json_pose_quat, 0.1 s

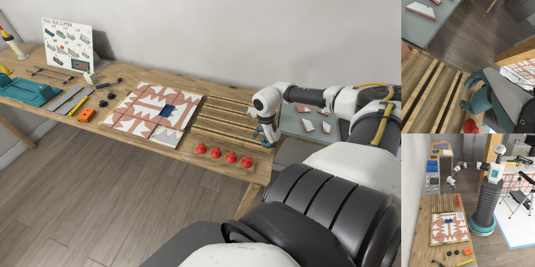R 259 -565 78, 32 12 -94, -88 -32 -35, 35, tips 15 21 125, 24 72 125, 6 72 125, -10 40 67, -21 39 59. Base. Head -40 50. Camera 50 -56 706, 49 -41 -77, -64 -77 0
{"arm": {"position": [0.259, -0.565, 0.078], "rotation": [0.143, -0.807, 0.563, -0.101], "gripper": 0.035, "thumb": [0.015, 0.021, 0.125], "index": [0.024, 0.072, 0.125], "middle": [0.006, 0.072, 0.125], "ring": [-0.010, 0.040, 0.067], "little": [-0.021, 0.039, 0.059]}, "base": [0.000, 0.000, 0.000], "head": [-0.698, 0.871]}

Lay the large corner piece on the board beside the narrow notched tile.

{"arm": {"position": [0.276, -0.576, 0.082], "rotation": [0.161, -0.846, 0.497, -0.108], "gripper": 0.024, "thumb": [0.015, 0.027, 0.125], "index": [0.024, 0.067, 0.125], "middle": [0.006, 0.067, 0.125], "ring": [-0.010, 0.041, 0.066]}}
